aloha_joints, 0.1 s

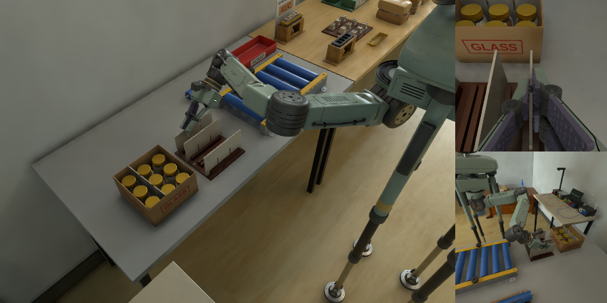R joints -68 105 98 99 123 104 -115, 725 361 101, 3 79 -61, 100 -4 0, 2. Torso joints 598. Base. Camera 66 881 880, 46 -49 -74, -76 -65 -4
[-1.185, 1.839, 1.712, 1.733, 2.144, 1.816, -2.004, 0.02, 0.598, 0.000, 0.000, 0.000]

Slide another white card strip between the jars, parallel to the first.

[-1.190, 1.864, 1.686, 1.727, 2.122, 1.826, -1.980, 0.00, 0.598, 0.000, 0.000, 0.000]
